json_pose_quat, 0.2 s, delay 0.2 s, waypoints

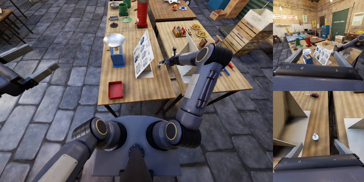R 701 -287 147, 66 15 -74, 23 -97 0, 110. L 267 307 584, 86 -51 -7, -51 -85 -12, 110. Base. Head 0 62. Camera 36 0 788, 47 0 -88, 0 -100 0
{"right": {"position": [0.701, -0.287, 0.147], "rotation": [0.040, -0.926, -0.106, -0.361], "gripper": 0.110}, "left": {"position": [0.267, 0.307, 0.584], "rotation": [0.139, 0.693, -0.235, 0.668], "gripper": 0.110}, "base": [0.000, 0.000, 0.000], "head": [0.000, 1.079]}

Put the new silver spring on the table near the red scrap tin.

{"right": {"position": [0.731, -0.267, 0.107], "rotation": [0.044, -0.923, -0.106, -0.367], "gripper": 0.057}, "left": {"position": [0.267, 0.308, 0.584]}, "base": [0.001, 0.000, 0.000], "head": [0.001, 1.078]}
